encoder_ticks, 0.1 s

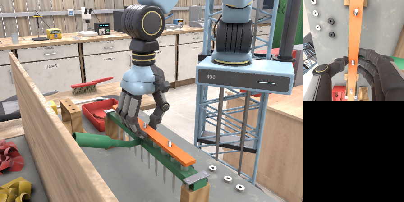R joints -9 27 -29 119 21 39 1, 598 -148 161, 0 0 -100, 82 -57 0, 23, tips 0 -25 175, 30 21 178, 0 21 178, -30 21 178. Torso joints 523. Camera 1210 144 495, -85 -38 -36, -40 92 -1
1950,2356,1719,3398,2281,2490,2060,23,0,-25,175,30,21,178,0,21,178,-30,21,178,523

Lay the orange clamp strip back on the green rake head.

1953,2361,1723,3399,2285,2484,2056,8,0,-9,170,30,12,175,0,11,174,-30,11,175,523
